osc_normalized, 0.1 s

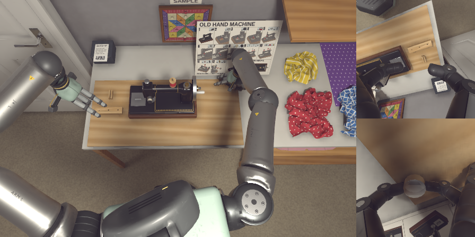R 656 -438 24, 0 0 -100, 58 82 0, 27, tips 0 -25 129, 23 90 139, 0 20 130, -23 89 140. L 545 268 366, -1 0 -100, 56 83 0, 38, tips 0 29 129, 23 -102 129, 0 -27 131, -23 -103 129. Base. Camera 108 -45 1199, 34 -5 -94, -18 -98 -1

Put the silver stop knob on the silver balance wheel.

[0.001, 0.001, 0.063, 0.013, 0.010, -0.002, 0.80, 0.000, 0.000, 0.000, 0.000, 0.000, 0.000, 0.000, 0.000, 0.000, 0.000, 0.000, 0.000, 0.000, 0.000, 0.000, 0.000, 0.000, 0.000, 0.40, 0.000, 0.000, 0.000, 0.000, 0.000, 0.000, 0.000, 0.000, 0.000, 0.000, 0.000, 0.000, 0.000, 0.000, 0.000]
